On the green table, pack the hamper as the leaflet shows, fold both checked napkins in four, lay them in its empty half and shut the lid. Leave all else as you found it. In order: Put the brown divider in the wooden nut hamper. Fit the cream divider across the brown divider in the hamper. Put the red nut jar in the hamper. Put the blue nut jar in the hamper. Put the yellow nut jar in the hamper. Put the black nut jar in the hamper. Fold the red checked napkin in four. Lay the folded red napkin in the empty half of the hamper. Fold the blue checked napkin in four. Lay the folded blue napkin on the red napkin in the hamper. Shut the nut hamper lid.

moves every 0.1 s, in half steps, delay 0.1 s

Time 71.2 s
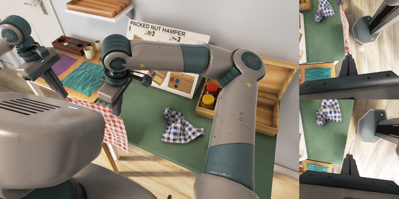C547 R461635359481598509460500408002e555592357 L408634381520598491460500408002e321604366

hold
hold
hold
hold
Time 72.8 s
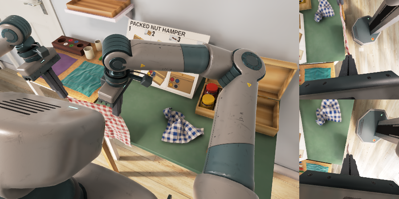C547 R461635359481598509460500408002e555592357 L408635381520598491460500408002e321604366

hold
hold
hold
hold
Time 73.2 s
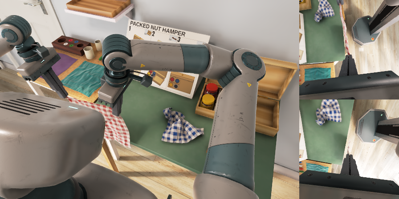C547 R461635359481598509460500408002e555592357 L408635381520598491460500408002e321604366

hold
hold
hold
hold
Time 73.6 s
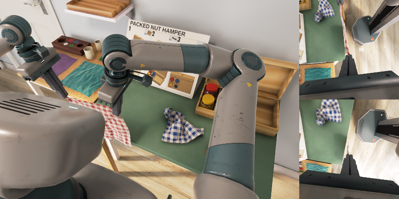C547 R461635359481598509460500408002e555592357 L408635381520598491460500408002e321604366

R504518499 L500518500
R504538499 L500538500
R504570501 L501568502
R506590506 L502590508
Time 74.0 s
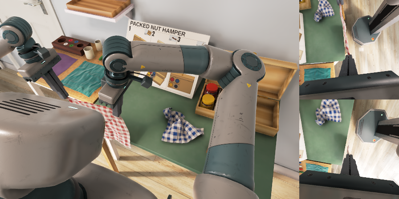C547 R461637359481598508460500408002e556594357 L408637381520598491460500408002e321605365

R514598525 L511596526
R526588546 L520588550e514526517
R536564572 L531564576e534522539
R545542593 L541542594e550518557
